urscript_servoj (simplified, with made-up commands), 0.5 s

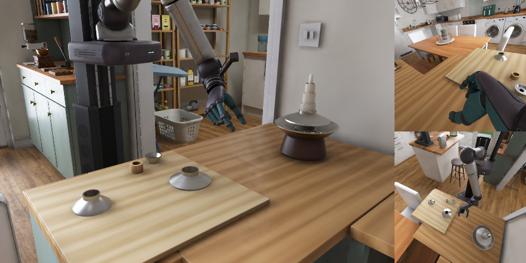R joints 16 69 30 102 49 -65 26, 628 -35 129, 69 8 -72, 11 -99 0, 39, tips 15 9 125, 15 83 126, 6 44 74, -10 40 66, -22 39 60. Torso joints 863. Camera 1086 -808 393, -59 75 -31, 79 62 0
servoj([0.2847, 1.2083, 0.5167, 1.7742, 0.8610, -1.1368, 0.4526])
rq_move(151)
set_thumb([0.015, 0.009, 0.125])
set_index([0.015, 0.083, 0.126])
set_middle([0.006, 0.044, 0.074])
set_ring([-0.010, 0.040, 0.066])
set_little([-0.022, 0.039, 0.060])
set_torso([0.863])

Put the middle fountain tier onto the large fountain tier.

servoj([0.4718, 1.2338, 0.4283, 1.8038, 0.8428, -1.1131, 0.5340])
rq_move(150)
set_index([0.015, 0.084, 0.126])
set_middle([0.005, 0.044, 0.074])
set_ring([-0.010, 0.041, 0.066])
set_little([-0.021, 0.039, 0.060])
